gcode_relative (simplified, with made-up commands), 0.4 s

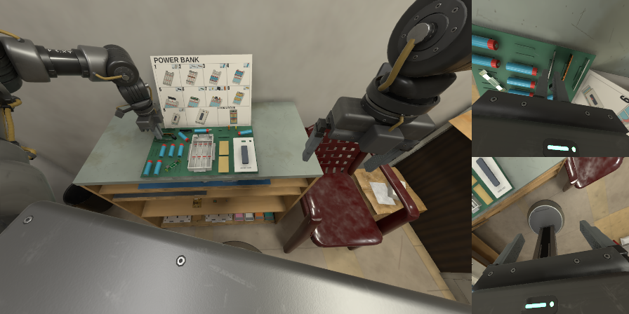R 337 -146 1172, 0 0 -100, 0 -100 0, 110. L 510 434 937, 0 0 -100, 97 25 0, 10. Base. Camera 121 16 1429, 57 12 -81, 21 -98 0

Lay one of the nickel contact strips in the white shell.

T2 G91 G1 X-0.7 Y0.0 Z-4.4
